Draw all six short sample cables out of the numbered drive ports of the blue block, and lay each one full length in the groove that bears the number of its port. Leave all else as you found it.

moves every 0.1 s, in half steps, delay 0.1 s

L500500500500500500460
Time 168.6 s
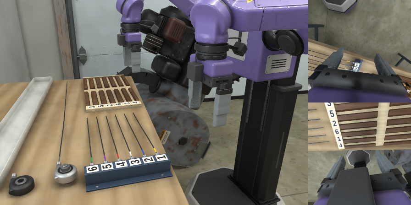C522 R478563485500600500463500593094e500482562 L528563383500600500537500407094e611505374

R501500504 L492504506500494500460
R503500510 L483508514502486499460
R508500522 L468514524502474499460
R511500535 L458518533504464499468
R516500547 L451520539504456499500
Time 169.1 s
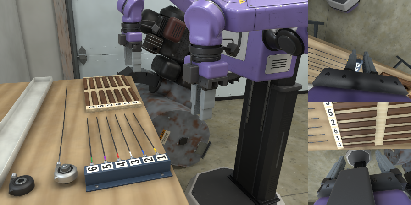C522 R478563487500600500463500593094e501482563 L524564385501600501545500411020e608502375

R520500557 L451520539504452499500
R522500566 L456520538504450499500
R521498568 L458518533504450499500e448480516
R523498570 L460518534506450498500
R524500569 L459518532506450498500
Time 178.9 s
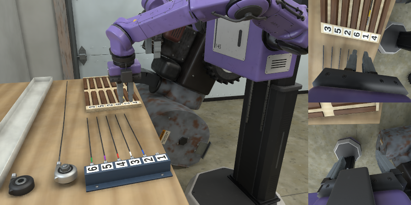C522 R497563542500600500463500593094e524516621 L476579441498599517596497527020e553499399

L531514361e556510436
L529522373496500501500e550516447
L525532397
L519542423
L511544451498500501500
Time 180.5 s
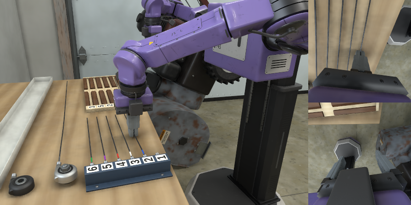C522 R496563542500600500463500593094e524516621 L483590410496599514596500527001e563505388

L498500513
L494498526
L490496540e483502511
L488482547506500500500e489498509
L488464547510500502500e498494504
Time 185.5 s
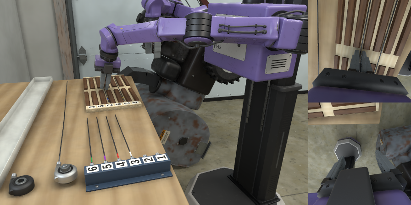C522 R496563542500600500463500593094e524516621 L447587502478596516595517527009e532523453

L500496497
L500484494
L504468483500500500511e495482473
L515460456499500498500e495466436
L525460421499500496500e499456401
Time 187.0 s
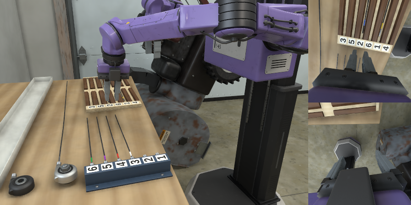C522 R496563542500600500463500593094e524516621 L464579447488598515596508527020e544511405

L544504357499500490500e554504433
L544508360498500491500e553508439
L540516368499500493500e550512447
L536526385499500493500e540518458
L527538409
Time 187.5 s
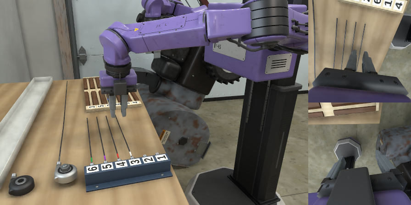C522 R497563542500600500463500593094e524516621 L474581416494599514596502527020e557513389

L521544435499500496500
L513544463
L506534482
L500520494
hold
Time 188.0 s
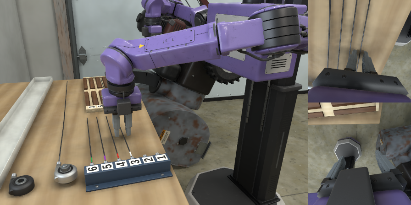C522 R496563542500600500463500593094e524516621 L476589408496599514596500527020e560516387

hold
hold
L502500499500500500480
hold
hold
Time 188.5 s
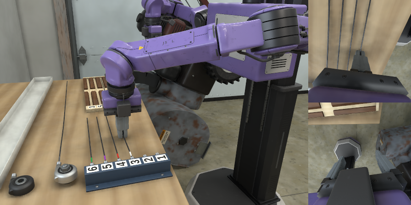C522 R496563542500600500463500593094e524516621 L476589408496599514596500527001e559517387

L500500500
L500500503
L498500507
L496500517
L490498532
L488492544e485500513
L487474550507500502500
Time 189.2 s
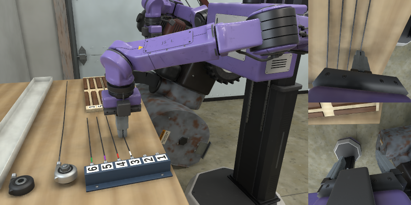C522 R497563541500600500463500593094e524515621 L476590409496599514596500527001e558516388

L488458544511500504500
L493452532513500502500
L496458520510500502500
L498474510
hold
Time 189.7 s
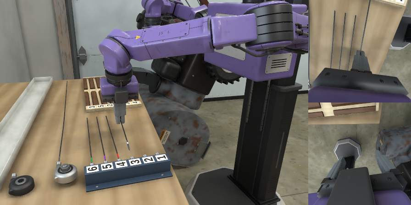C522 R497563542500600500463500593094e524515621 L474583418495598519596500527001e557514389

hold
hold
hold
L493500514498500501500
L485500531498500504500
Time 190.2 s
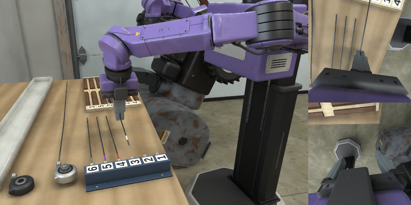C522 R496563542500600500463500593094e524515621 L473581418494598520596500527001e557514389

L470498560497500508500e474500525
L459498582496500511500e465500535
L448498605496500517500e455502546
L440496617494500521500e451494557
L435496627494500524500e449492567
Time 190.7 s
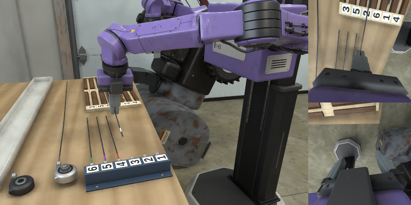C522 R497563542500600500463500593094e524516621 L467581430489598518596506527001e552513395

L434496630494500526500e449494573
L434496630492500528500e451496578
L434496630493500529500e454498584
L434496630493500529500e454500594
L434496630495500528500e458504602
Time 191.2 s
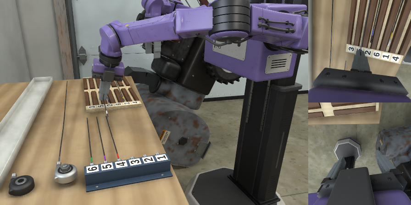C522 R496563542500600500463500593094e524515621 L453580457472595513594523526001e541513410

L434498630494500526500e463512611
L436500628494500526500
L439504620494500524500
L445510608496498520500
L455518589497498515500
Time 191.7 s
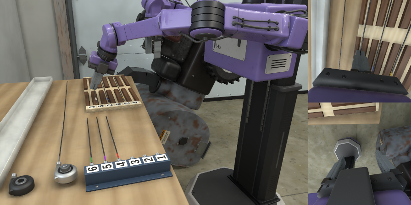C522 R496563542500600500463500593094e524515621 L439580483456589509588541524001e533515434

L463524568
L478528542
L488528520
L495520507
hold
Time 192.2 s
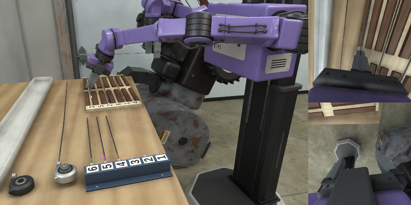C522 R496563542500600500463500593094e524515621 L432585497450587507585547525001e532524452

hold
hold
hold
hold
hold
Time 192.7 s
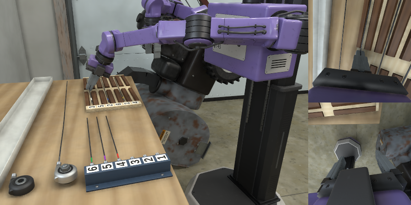C522 R496563542500600500463500593094e524515621 L432586497450586507585547525001e532525453

L502500499500500500510
L502500499500500500508
hold
L500492497e501502489
L502478493500500500511
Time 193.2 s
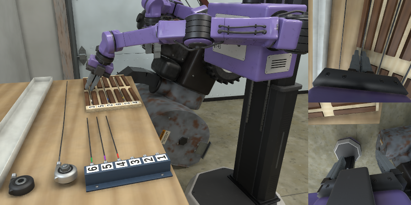C522 R496563542500600500463500593094e524515621 L432586497450586507585547525009e532525453

L511466470500500497500
L523460438500500494500
L537466405501500489500
L548478380503500485500e513454371
L553488368503500479500e523466373
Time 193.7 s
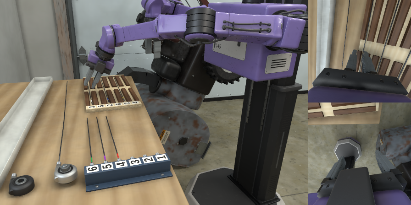C522 R496563542500600500463500593094e524515621 L435581489452587507586545525020e532518441

L555496361503500476500e530482378
L555498361503500476500e533490388
L557502360504500473500e538494399
L557502360504500473500e538498409
L557502360504500473500e541500418
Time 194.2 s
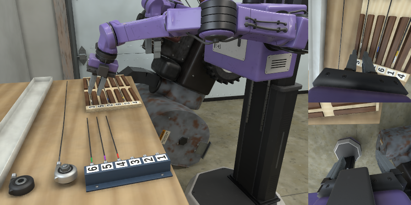C522 R496563542500600500463500593094e524516621 L446579461465593509591532526020e538513416

L555500361504500473500e540506427
L555502361504500473500e539506435
L556502363504500473500e540506442
L556506363502498475500e537512448
L553512368502498477500
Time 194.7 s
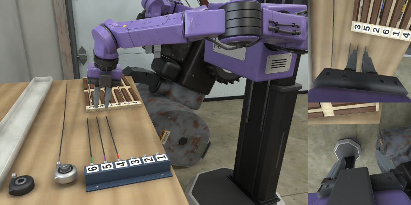C522 R496563542500600500463500593094e524516621 L459579430484598512596512526020e549514398

L548520378503500482500
L541532400503500485500
L532542423
L521544451499500493500
L511542472
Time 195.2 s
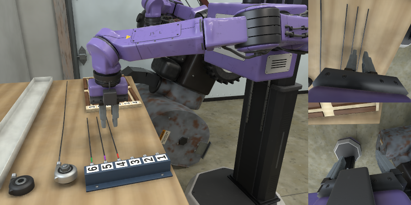C522 R497563542500600500463500593094e524516621 L468584409495599514596501527020e553517392

L505530490
L502516499500500500500
hold
hold
L500500500500500500480
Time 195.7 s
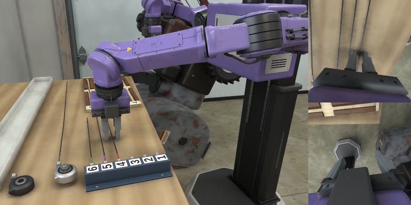C522 R496563542500600500463500593094e524515621 L469590406496599514596500527020e554519392

hold
hold
hold
hold
L498500504
L496500511e497506503
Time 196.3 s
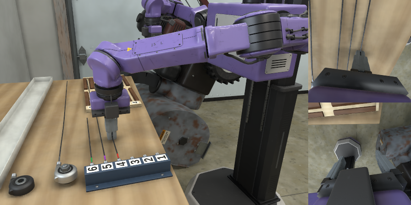C522 R496563542500600500463500593094e524515621 L469590406496599514596500527002e553519392

L494498524e494508505
L491498539e491502511
L489484549504500502500e491494511
L486464549511500504500e495490507
L490452537513500502500
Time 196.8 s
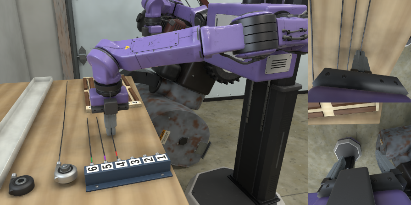C522 R496563542500600500463500593094e524516621 L467588412496599514596500527002e552520393

L492454525510500502500
L496468514506500500500
L498482507
hold
hold
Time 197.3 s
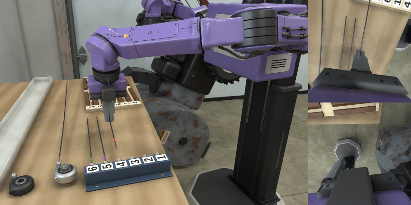C522 R496563542500600500463500593094e524515621 L466581416494598520596500527001e552517394

hold
hold
hold
L500500516
L501498536
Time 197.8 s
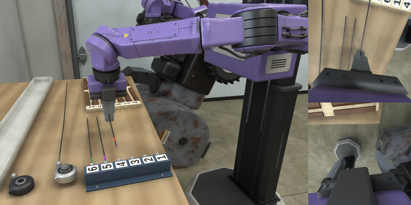C522 R496563542500600500463500593094e524515621 L466581416494598520596500527001e552517394

L503498568500500497500
L504496597502500493500e479492528
L504496622502500490500e470492542
L505496638504500489500e463492552
L507498647504500489500e460492561
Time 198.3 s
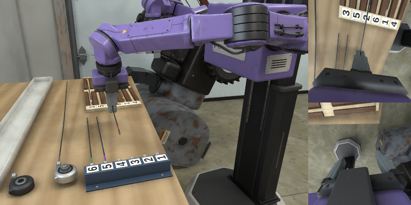C522 R497563542500600500463500593094e524515621 L467581433498598521596496527001e548515398

L508496648504500489500e458496568
L508496648505500488500e459498575
L508496648505500488500e456494587
L507498647504500486500e460480605
L506498649502500487500e465478616
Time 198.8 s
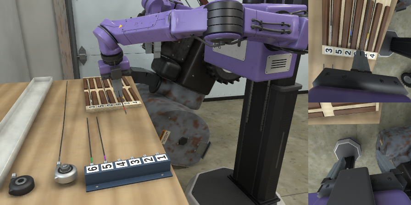C522 R496563542500600500463500593094e524515621 L468580464507597524595487527001e539514413

L505498648504500489500e470484622
L505500645504498489500
L505506635503498492500
L504512622502500493500
L505520601502500496500
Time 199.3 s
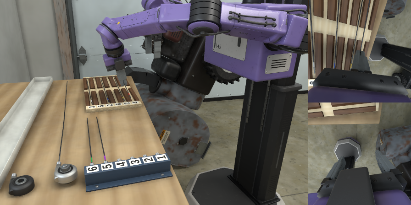C522 R496563542500600500463500593094e524515621 L469581497516595526594477527001e532514442

L505528580
L502532548
L501532526e501532520
L500522506
L500512500502500499500
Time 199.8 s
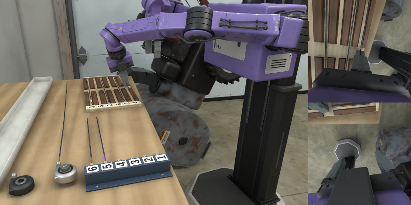C522 R497563542500600500463500593094e524515621 L469586508517595526593476527001e532520453

hold
hold
hold
hold
hold
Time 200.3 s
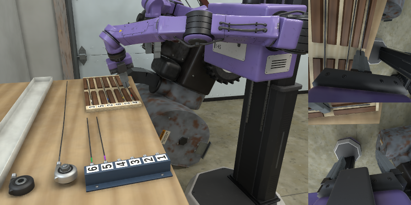C522 R496563542500600500463500593094e524516621 L469587508517595527593475527001e532522453

L500500500500500500510
L500498500500500500508
L500496500
L500486497
L498474488498500501511
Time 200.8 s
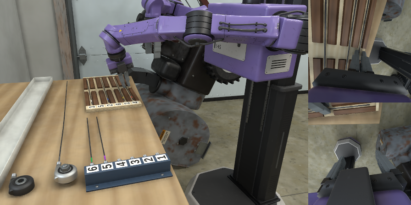C522 R496563542500600500463500593094e524516621 L469587508517595527593475527009e532522453

L498462460500500503500
L494460429498500504500
L491468394497500505500
L492480373497500505500e508464399
L491490363495500507500e512472397
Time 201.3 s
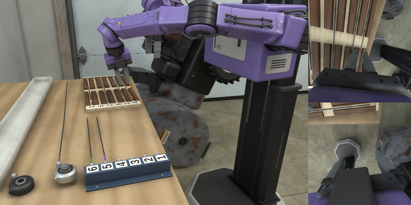C522 R496563542500600500463500593094e524516621 L468580496515596525594479527020e532515443

L491496360495500507500e516480402
L490498359494502508500e523482410
L490498359494502508500e525488415
L490500359495502510500e529492417
L490500359495500510500e529494426
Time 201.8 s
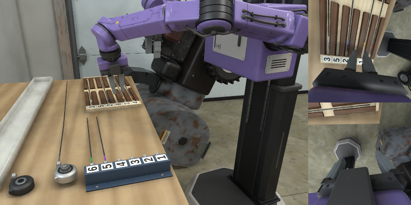C522 R496563542500600500463500593094e524516621 L466579466509597522595485527020e536510423

L489500357493500511500e533494430
L490500359492500509500e529500438
L490500359492500509500e529502444
L490502359494500508500e527506451
L489504360494500508500e523514456
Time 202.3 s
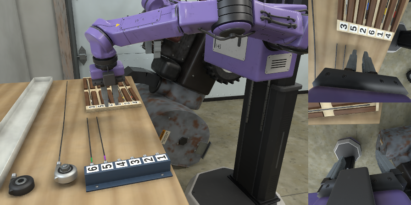C522 R496563542500600500463500593094e524516621 L464579437502598518596493527020e543510408

L488508363494500508500
L490516374495500507500
L492524389497500505500
L494536413
L497542437497500503500
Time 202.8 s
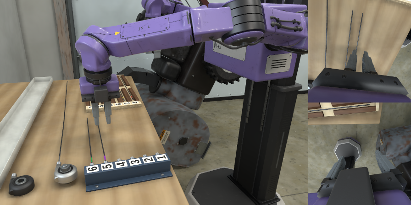C522 R497563542500600500463500593094e524516621 L462582410497599515596499527020e547513401

L499542464
L500534484
L499520496
L500510500
hold
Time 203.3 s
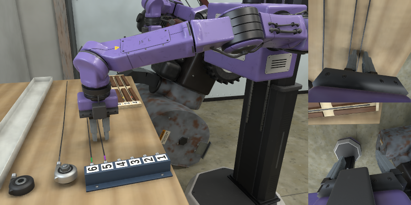C522 R496563542500600500463500593094e524516621 L462589404496599514596500527020e546518400

hold
hold
L500500500500500500480
hold
hold
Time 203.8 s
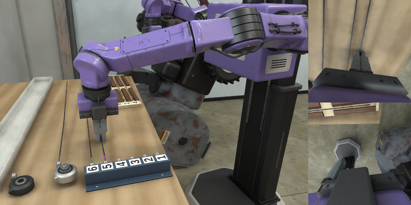C522 R496563542500600500463500593094e524515621 L462590404496599514596500527002e546518400

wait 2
L498500507
L496498517
L492498531
L488494544503502500500e495502512
L487478550507502502500e494500508
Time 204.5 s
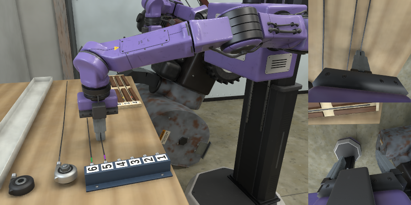C522 R497563541500600500463500593094e524515621 L461589406496599513596500527002e545518402

L488460544511500504500
L490452532511500504500
L494456521
L499472511504500502500
hold
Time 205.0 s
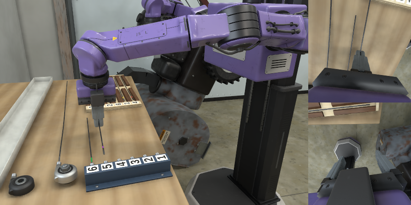C522 R497563542500600500463500593094e524516621 L459583414494598519596500527001e545516402

hold
L500500500502500499500
hold
L500500500
hold
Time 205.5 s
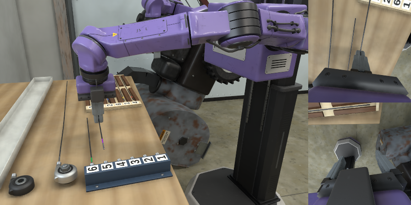C522 R497563542500600500463500593094e524515621 L459581414494598520596500527001e545515402

hold
hold
hold
Le502510496
Le503520492
